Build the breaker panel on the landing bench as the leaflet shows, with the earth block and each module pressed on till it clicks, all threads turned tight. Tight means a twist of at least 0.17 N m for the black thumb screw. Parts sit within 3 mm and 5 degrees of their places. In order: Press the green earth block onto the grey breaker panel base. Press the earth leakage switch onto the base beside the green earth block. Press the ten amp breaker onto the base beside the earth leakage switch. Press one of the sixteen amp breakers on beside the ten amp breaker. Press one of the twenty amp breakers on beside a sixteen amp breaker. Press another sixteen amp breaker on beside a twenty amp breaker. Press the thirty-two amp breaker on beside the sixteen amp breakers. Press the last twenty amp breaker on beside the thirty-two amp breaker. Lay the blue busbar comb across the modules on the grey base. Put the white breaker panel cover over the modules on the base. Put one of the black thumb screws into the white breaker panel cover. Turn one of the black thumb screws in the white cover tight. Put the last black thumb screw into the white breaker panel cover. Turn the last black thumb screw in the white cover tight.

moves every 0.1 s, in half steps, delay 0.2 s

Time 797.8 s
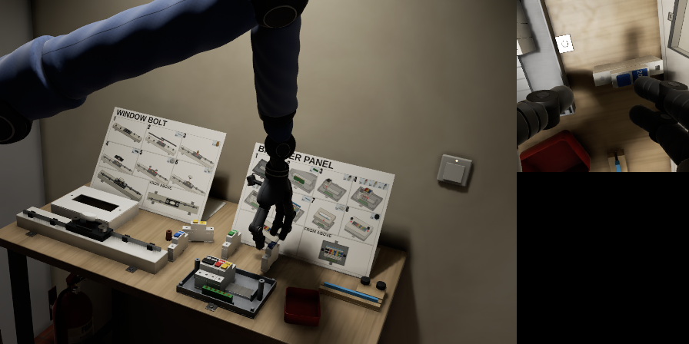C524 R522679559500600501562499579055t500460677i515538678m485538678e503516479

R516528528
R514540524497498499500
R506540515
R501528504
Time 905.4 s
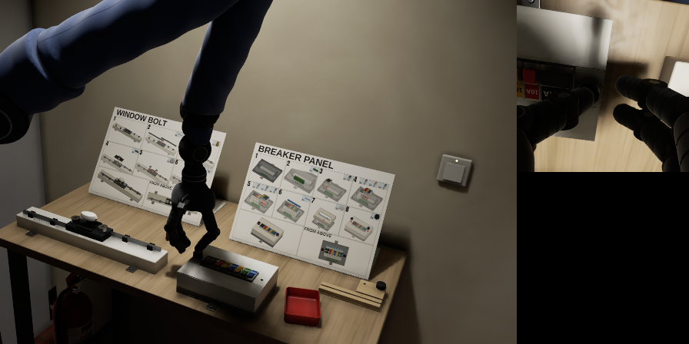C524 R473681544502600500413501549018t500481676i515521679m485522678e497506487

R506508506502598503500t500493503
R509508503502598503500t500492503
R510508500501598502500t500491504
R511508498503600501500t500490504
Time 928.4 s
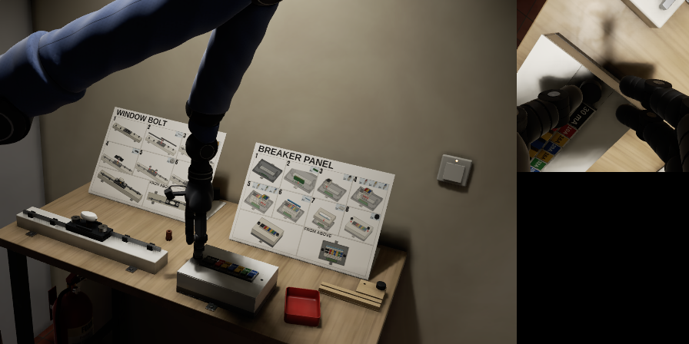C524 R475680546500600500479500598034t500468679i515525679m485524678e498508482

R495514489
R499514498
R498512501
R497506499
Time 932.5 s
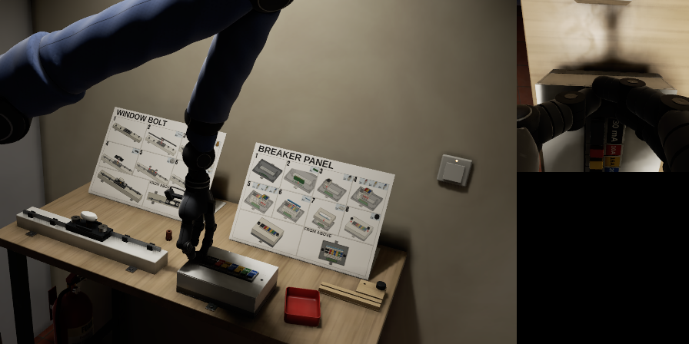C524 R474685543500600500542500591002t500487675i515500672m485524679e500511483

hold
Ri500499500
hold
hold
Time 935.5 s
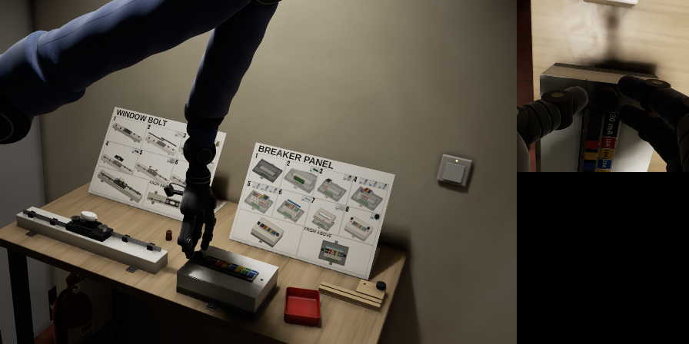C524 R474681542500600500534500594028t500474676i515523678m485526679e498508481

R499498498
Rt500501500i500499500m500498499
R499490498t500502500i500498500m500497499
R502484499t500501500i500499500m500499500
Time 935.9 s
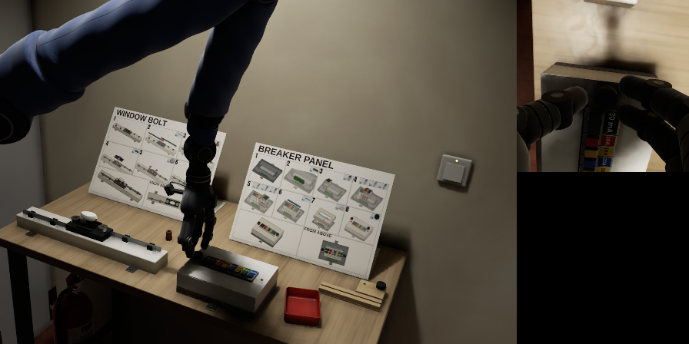C524 R474681542500600500534500594029t500474676i515524678m485525678e498507480

R523478499500496500500t500503499i500498499m500497499
R554476497500492500500t500500501i500501500m500500501
R590482497500486500500
R616490496500484500500t500499501i500501501
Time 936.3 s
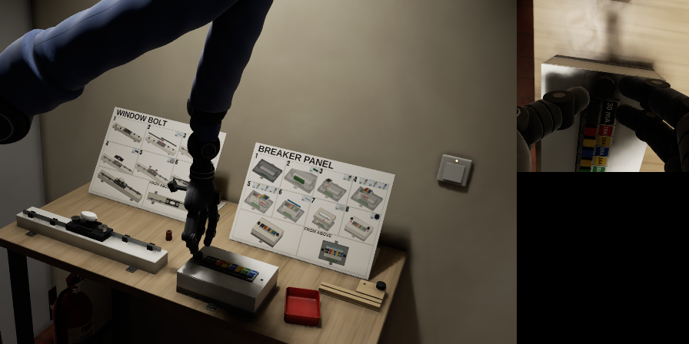C524 R478678542500600500532500595024t500476676i515522677m485523678e496505479

R628498496499482498500
R632504495499482498500m500500499
R630508496499482498500
R630510496501480497500
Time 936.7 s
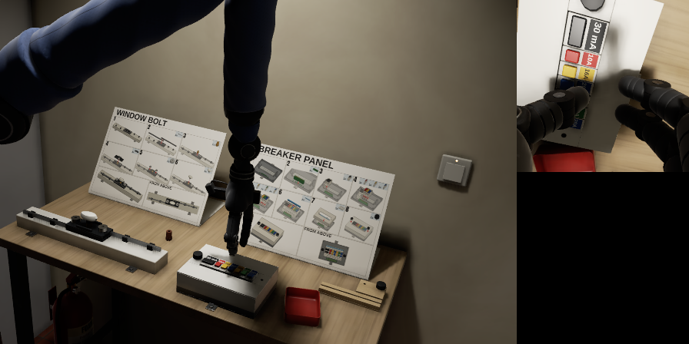C524 R503677542500600499520501598026t500475677i515524678m485523679e493502476

R630510496501480497500
R631510493501482497500
R632512495501482497500
R631512493501482497500
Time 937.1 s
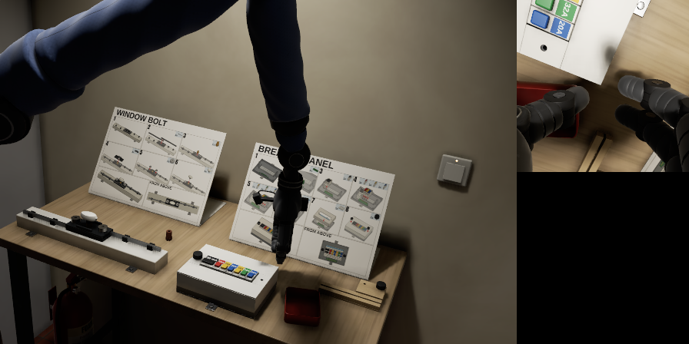C524 R536680541499600499504501600026t500475677i515524678m485523678e497507480

R628512496501482497500
R632512495501480497500
R628512496501482497500
R620512496501484497500
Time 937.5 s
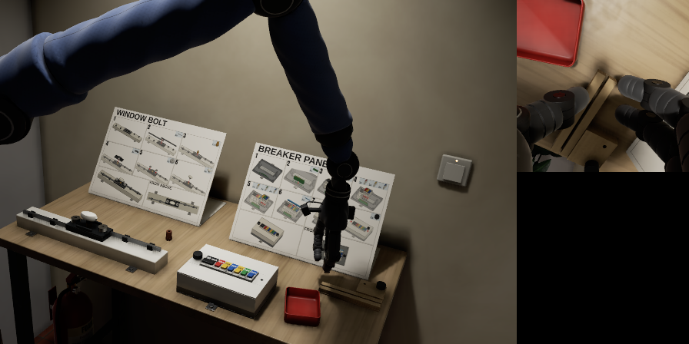C524 R561683540499600499491500600026t500475677i515524678m485523678e502513486

R601510496501486497500
R574510496501488497500
R547506497501492497500
R527502496
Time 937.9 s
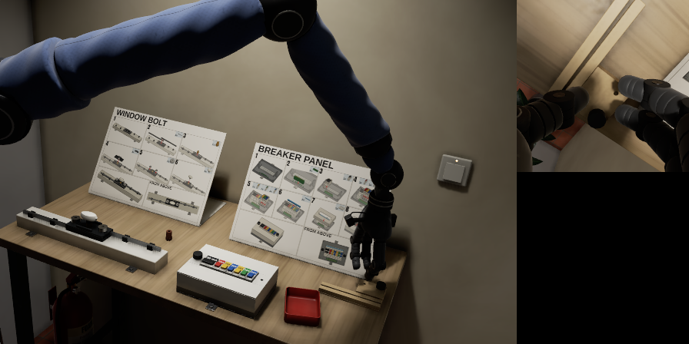C524 R586686539499600500479500598026t500475677i515524678m485523678e508524495

R511498498
R502498499501500497500
hold
R497498499
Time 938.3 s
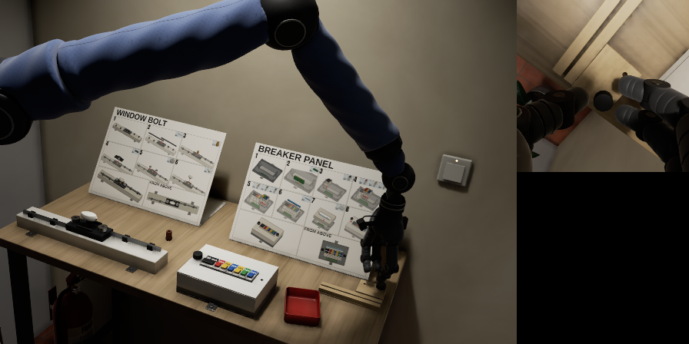C524 R591687539499600500477500597026t500475677i515524678m485523678e509528497

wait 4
R497496499
hold
hold
R503496501500498500500
R508496502
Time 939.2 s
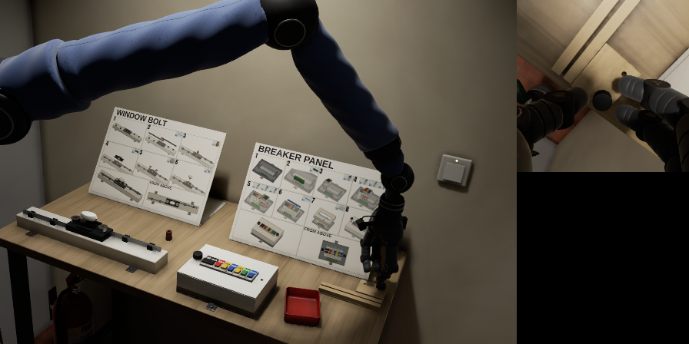C524 R591687539500600500477500597026t500475677i515524678m485523678e509528497

R513504501500498500500
R517514500500496500500
R517528500
R514536500500498500500
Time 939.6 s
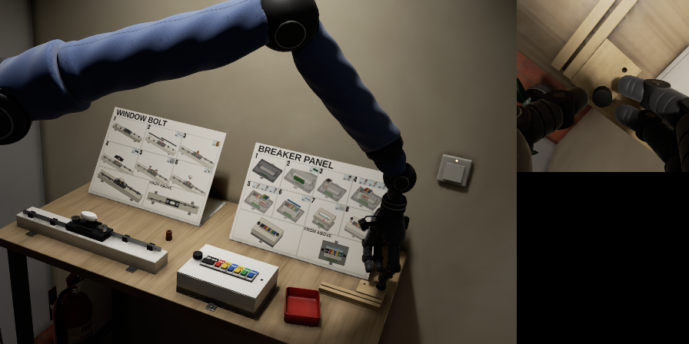C524 R593687539500600500476500597026t500475677i515524678m485523678e510530498

R507532500
R502518499
R497510499
R499502498
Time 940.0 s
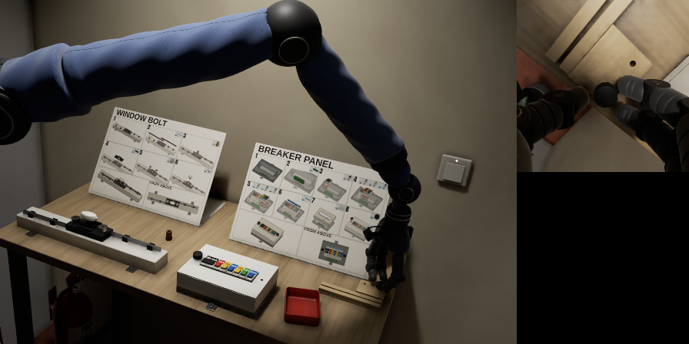C524 R597695540499600500474500596026t500475677i515524678m485523678e513538501

R499500498
hold
R497498499
hold
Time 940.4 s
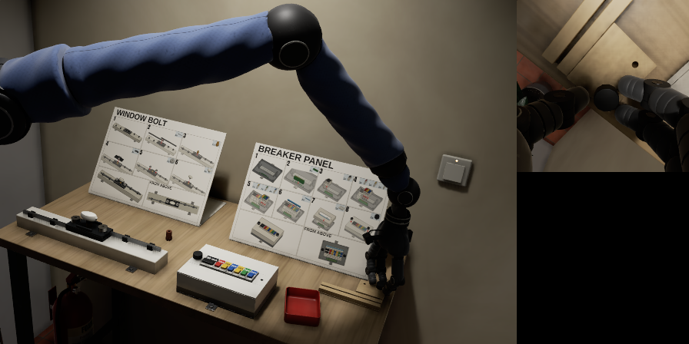C524 R597696540500600500474500596026t500475677i515523678m485523678e513538501

Rt500500499
hold
R497500499
R497502499
R499496498
R498496497t500501500i500501500
Ri500501500
hold
R497496499
hold
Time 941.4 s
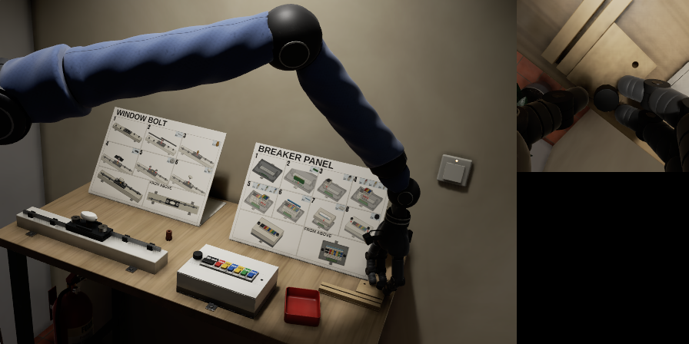C524 R597696540500600500474500596026t500475676i515524678m485523678e513538501

Ri500497500m500498500
Rt500499500i500495500m500496500
hold
Ri500495500m500496500
Ri500495500m500496500
Rm500496500
Rt500501500i500500499m500501500
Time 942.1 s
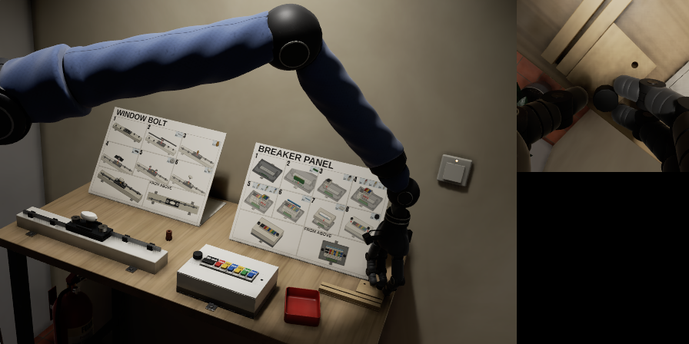C524 R597696540500600500474500596023t500474676i515519678m485519678e513538501

Rt500504499i500499499m500499499
Rt500506498i500497499m500498499
Rm500497499
Rt500503499
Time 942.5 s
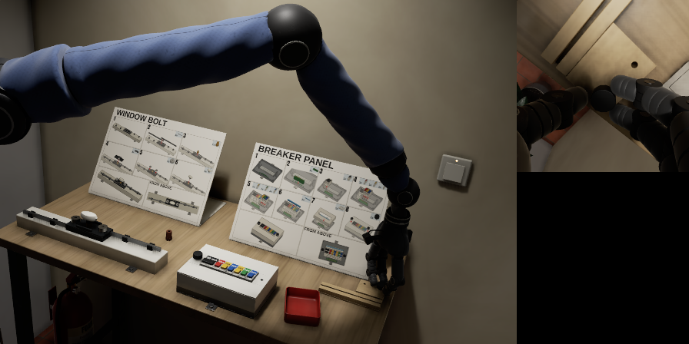C524 R597696540500600500474500596020t500475676i515516677m485518678e513538501

hold
Ri500497499
hold
hold
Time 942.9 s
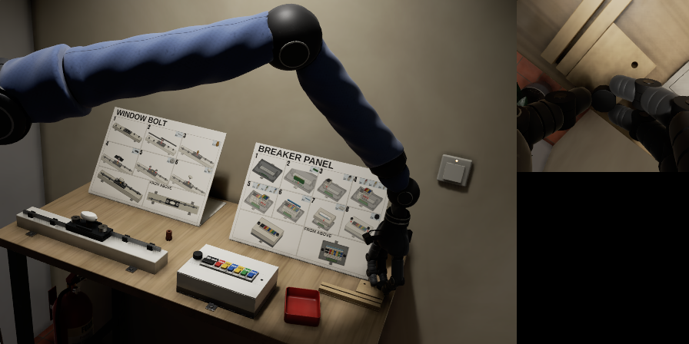C524 R597696540500600500474500596016t500478675i515515677m485516677e513538501

R499494498
R498490497t500503500m500497500
R498482497
R496474498i500496499m500497499
R496466498500498500500t500504499i500495499m500497499
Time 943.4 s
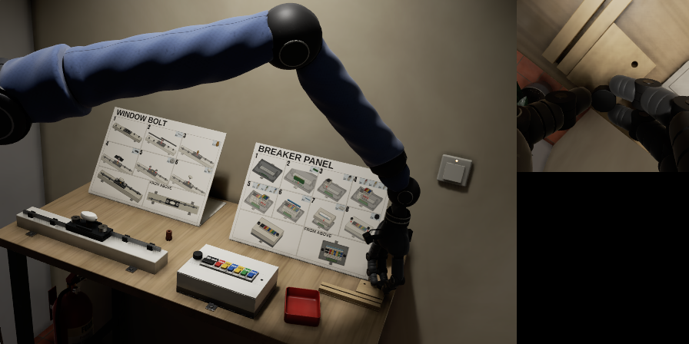C524 R597695540500600500474500596015t500478676i515515677m485516677e513538501

R491458497500492500500t500502499i500497499m500498499
R467454494500464500500
R441456487500434500500
R424468484500420500500t500503499
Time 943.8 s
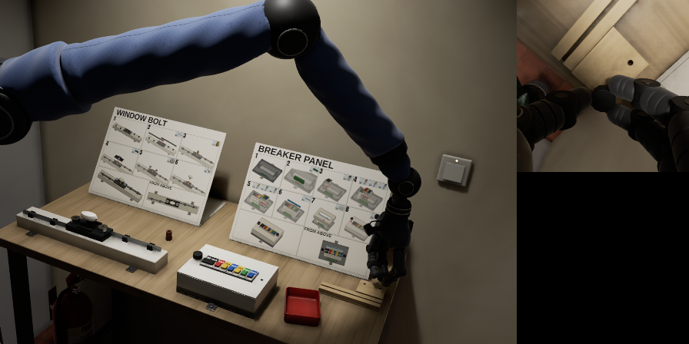C524 R596688539500600500468500595015t500478676i515515678m485516677e511533500

R421480483502416499500t500504499i500497499
R420486482500414500500i500496499m500497499
R421486483500414500500t500505499
R422486485500416500500
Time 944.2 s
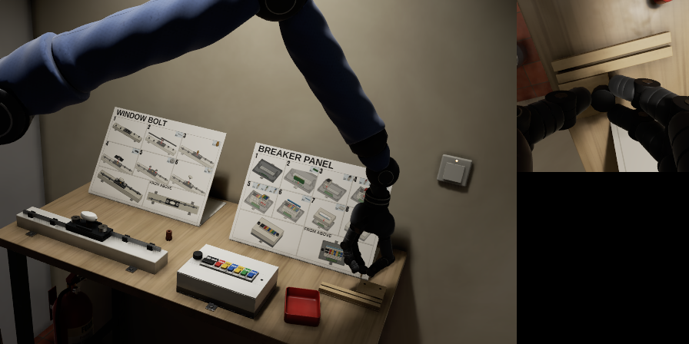C524 R578682536501600500415501553015t500478676i515515678m485516677e502513503

R423486482500416500500e473462542
R423484482501416502500
R421484483499416503500
R421486483500414500500
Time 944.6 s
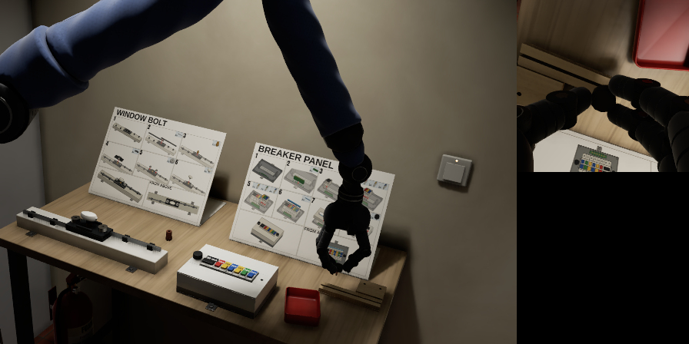C524 R561680533501600500400501492014t500478676i515515678m485516677e494501511

R420486482500414500500
R422484481500414500500
R420484482500414500500
R422484485500416500500
